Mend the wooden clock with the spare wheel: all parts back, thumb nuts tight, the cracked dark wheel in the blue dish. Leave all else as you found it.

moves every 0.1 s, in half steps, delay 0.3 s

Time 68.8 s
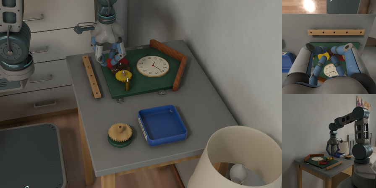C542 R484712525500600500548500588023t500479656i521500656m500521656r478500655e414623516

R513552498t500501500i498500500m500498500r501500500
R503538500t500496502i505500503m500505503r495500503
R500520500t500502499i497500499m500497499r503500499
R499510501t500502501i500500502m500500502r500500502
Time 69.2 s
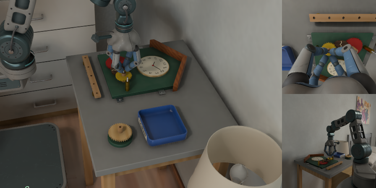C542 R495719523499600500547500588017t500481656i517500655m500517655r483500654e428626518

Ri499500502m500499502
R500500500i499500502m500499502r500500502
Rt500503501i497500501m500497501r503500501
Rt500504500i495500500m500495500
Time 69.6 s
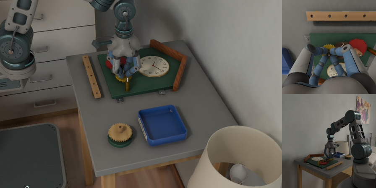C542 R495724524500600500547500588016t500482656i517500656m500517656r482500656e431627518

Rt500504500i497500500m500497500r504500500
Rt500502499i496500498m500496498r503500498
Rt500505497i490500494m500490494r509500495
Rt500509495i485500491m500484491r514500492
Rt500509495i484500491r514500492
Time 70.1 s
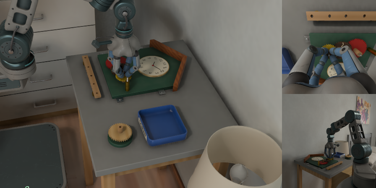C542 R495723523500600500547500588012t500485657i515500658m500515658r484500657e430627518

R500486500i485500492
R500464500
R500446500
R500436500
R514442497
R539458490
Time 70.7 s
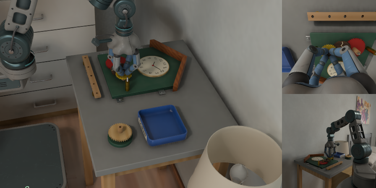C542 R495720523500600500548500588010t500485657i514500657m500515657r485500657e429626518

R566482484
R590504479
R583530481
R555562488
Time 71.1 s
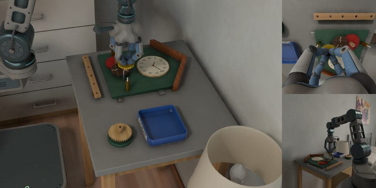C542 R499708523500600500547500588010t500485657i514500657m500514657r485500657e429626519

R524570495e534526493
R507558498
R501538499
R500520500
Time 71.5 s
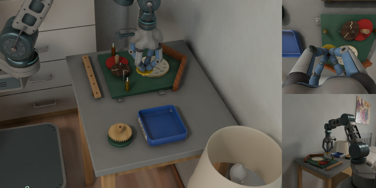C542 R514714519499600500547500588010t500485657i514500657m500514657r485500657e444633519

R499508501t500504498i492500496m500492496r507500497
R499500501t500499500i499500500m500499500r499500500
Rt500498500i502500500m500502500r498500500
Rt500496500i504500500m500504500r496500500
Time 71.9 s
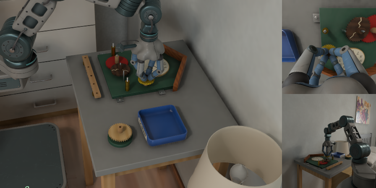C542 R516723519500600500547500588010t500485657i514500657m500514657r485500657e447635518

Rt500493500i508500500m500508500r493500500
Ri508500499
Ri505500500m500505500r496500500
hold
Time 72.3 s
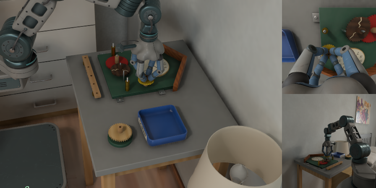C542 R515723519500600500547500588015t500483657i516500658m500517658r482500657e447635518

R500496500
R500478500
R496460502i499500499m500499499
R481450512t500503499i494500498m500494498r505500499
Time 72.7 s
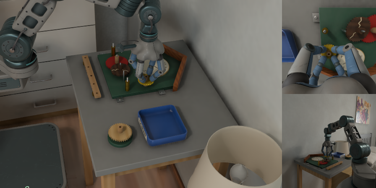C542 R515723519500600500547500588028t500477657i523500657m500523658r477500657e447635518

R460450526t500499500i499500500m500499500r499500500
R438468544t500503499i495500498m500495498r505500498
R425490553t500498501i502500501m500502501r499500501
R419504556t500502500i497500499m500496499r504500499
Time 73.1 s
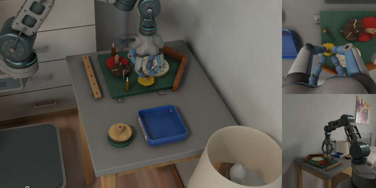C542 R514716520500600500548500588026t500477657i522500657m500522657r477500657e444633519

R423514552t500505498i492500497m500492497r508500497
R446538535t500500501i502500501m500502501r498500501
R477558517t500498501i505500502m500505502
R496556504
